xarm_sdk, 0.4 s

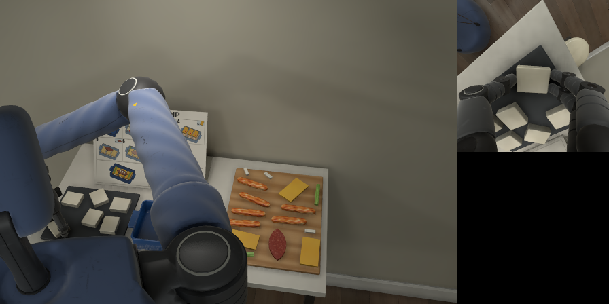R 784 134 33, 0 0 -100, 91 42 0, 62, tips 0 -43 177, 15 42 178, -15 42 178. Camera -334 -163 1332, 69 -19 -70, -28 -96 -2
arm.set_servo_cartesian([784.1, 134.4, 32.9, -179.9, 0.0, 114.9])
arm.set_gripper_position(346)
arm.move_thumb(0.0, -42.9, 176.9)
arm.move_index(15.2, 41.7, 178.2)
arm.move_middle(-15.2, 41.7, 178.2)

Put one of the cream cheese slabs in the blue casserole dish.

arm.set_servo_cartesian([784.0, 133.9, 49.1, -180.0, -0.1, 115.2])
arm.set_gripper_position(252)
arm.move_thumb(0.0, -33.6, 175.0)
arm.move_index(15.2, 35.6, 177.3)
arm.move_middle(-15.2, 35.7, 177.3)
